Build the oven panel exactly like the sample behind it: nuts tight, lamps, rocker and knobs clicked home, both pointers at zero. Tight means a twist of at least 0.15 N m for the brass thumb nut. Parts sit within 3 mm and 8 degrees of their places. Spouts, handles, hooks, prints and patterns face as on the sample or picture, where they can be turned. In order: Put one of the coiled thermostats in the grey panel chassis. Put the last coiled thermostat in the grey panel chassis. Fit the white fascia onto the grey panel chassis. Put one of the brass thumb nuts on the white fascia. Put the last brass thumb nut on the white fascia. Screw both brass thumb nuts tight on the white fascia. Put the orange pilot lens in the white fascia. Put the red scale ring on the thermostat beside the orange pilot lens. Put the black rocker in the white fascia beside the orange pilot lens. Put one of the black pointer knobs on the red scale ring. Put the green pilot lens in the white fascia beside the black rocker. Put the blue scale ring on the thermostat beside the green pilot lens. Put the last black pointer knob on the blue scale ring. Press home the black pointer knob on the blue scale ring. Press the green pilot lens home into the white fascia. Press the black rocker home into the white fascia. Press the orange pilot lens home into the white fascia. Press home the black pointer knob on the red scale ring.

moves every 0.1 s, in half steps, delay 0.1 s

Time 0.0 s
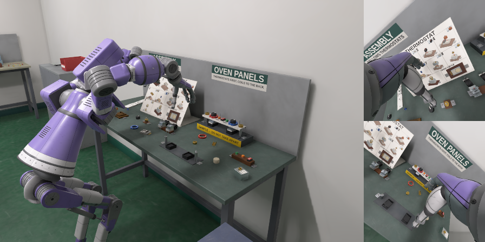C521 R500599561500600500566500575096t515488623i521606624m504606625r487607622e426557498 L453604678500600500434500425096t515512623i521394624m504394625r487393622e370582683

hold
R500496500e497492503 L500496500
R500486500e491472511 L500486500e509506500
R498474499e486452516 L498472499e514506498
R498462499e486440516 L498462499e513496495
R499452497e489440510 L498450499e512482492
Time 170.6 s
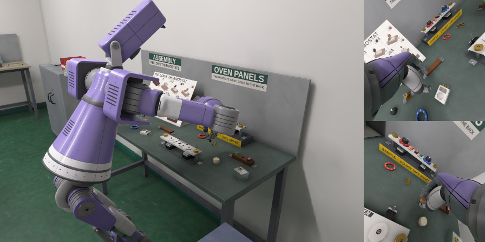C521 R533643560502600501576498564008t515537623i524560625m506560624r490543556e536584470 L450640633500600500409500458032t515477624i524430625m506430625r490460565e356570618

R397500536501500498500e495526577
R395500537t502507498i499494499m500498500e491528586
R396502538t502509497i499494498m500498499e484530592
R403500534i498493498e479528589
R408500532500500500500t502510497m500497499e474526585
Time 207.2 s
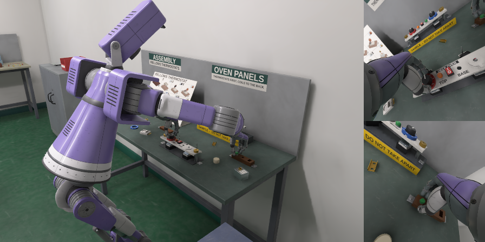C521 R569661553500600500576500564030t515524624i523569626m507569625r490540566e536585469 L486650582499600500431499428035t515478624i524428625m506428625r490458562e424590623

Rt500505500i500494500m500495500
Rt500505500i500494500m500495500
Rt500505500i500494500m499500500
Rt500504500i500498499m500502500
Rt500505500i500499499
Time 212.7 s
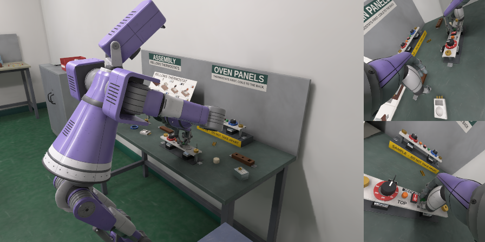C521 R502653563507600502590493542009t515536624i524558626m507560625r490543556e530595500 L459640622500600500400500509035t515478624i524428625m506428625r490460566e364570623

Rt503510497
Rt502508498i499494498m500498499
Rt501502499i499498500m501500500
Rt500499500i500501500m501501500
Rt500498500i500501500m500502500
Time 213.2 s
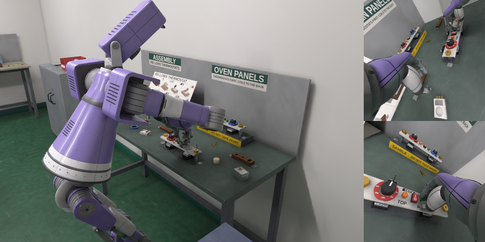C521 R502653563506600502590493542009t515536624i524559626m507560624r490543556e530595500 L459640622500600500400500509035t515478624i524428625m506428625r490460566e364570623

Rt500498500i500502500m500503500
Rt500497500i500503500m500503500
Rt500494500i499506500m500504500r500499501
Rt500492501m500502501r500498505
Rt500492501r500497507
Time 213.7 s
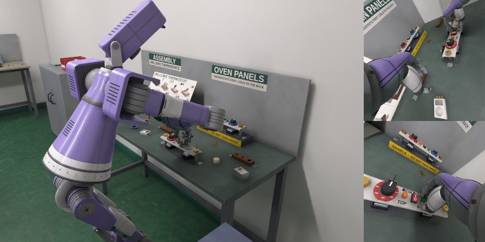C521 R502653563506600502591493542016t515533623i524563626m507565624r490543557e530595500 L459640622500600500400500509035t515478624i524428625m506428625r490460566e364570623

Rt500492501i500501500r500498506
R498500499t500492501r500499505e501494503
R498492499e503488503
R500480500r500500502
R500462500t500501501
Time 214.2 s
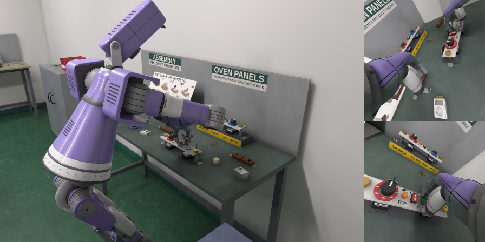C521 R502652563506600502590493542026t515524624i523565626m507565625r490540565e531594501 L459640622500600500400500509035t515478624i524428625m506428625r490460566e364569623

R500450500t500503500
R500460500t500504500
R500480500
hold
hold
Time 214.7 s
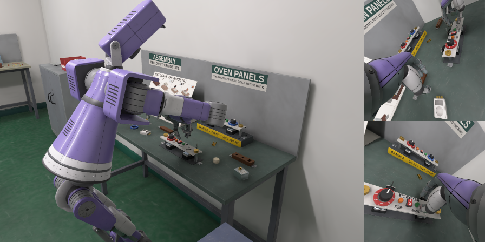C521 R502643563506600502591493542023t515527625i523565626m507565625r490540566e532591501 L459640622500600500400500509035t515478624i524428625m506428625r490460566e364569623

hold
Rt500499500i500502500
Rt500491501i499512502m499493494
Rt500477502i497526502m498481477
Rt500466500i495532500m499479461
Rt500469497i493528496m499488463
Rm501497473
